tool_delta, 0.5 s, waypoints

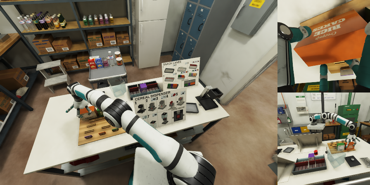R -435 751 451, -12 99 -7, 48 0 -88, 81, tips 0 -49 147, 112 -36 130, 29 39 146, -28 39 146, -113 -37 129. Base. Camera 854, 0 76 65, 100 0 0

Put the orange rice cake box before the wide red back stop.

R499500500500500500490t500507500i502500498m498497500r504495500l501500501 B500500500
